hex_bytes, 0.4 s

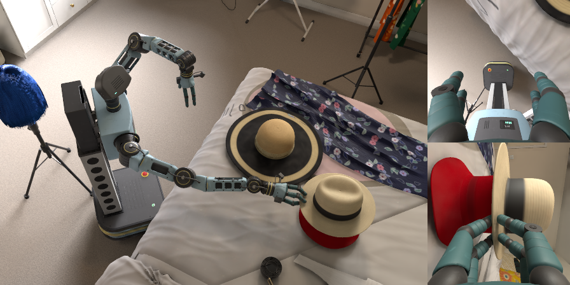R 443 1407 765, 97 7 -24, 6 -100 -2, 0, tips 18 -8 131, 19 4 128, -19 5 129, -19 -7 131. L -81 1338 1295, 0 100 0, 32 0 -95, 112, tips 19 66 131, 19 -66 131, -19 -66 131, -19 66 131. Camera 2389, 3 80 60, 100 -4 0

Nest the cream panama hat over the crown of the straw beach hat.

7FE7F97B48827FE7F6FFF800800800800800800800800800800800800800800800800800800000800800800800800800800800800800800800
